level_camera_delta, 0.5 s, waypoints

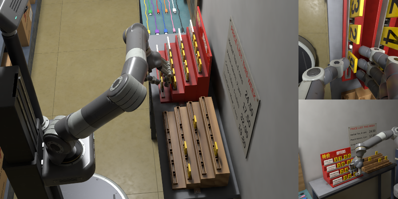R 12 1391 1403, 32 95 3, 94 -33 7, 16, tips 0 -9 174, 30 31 178, 0 30 178, -30 30 178. Camera 1448, -2 73 68, 100 2 0

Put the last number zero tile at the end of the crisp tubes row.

R505462473499501500499t500500500i500500500m500500500r500500500
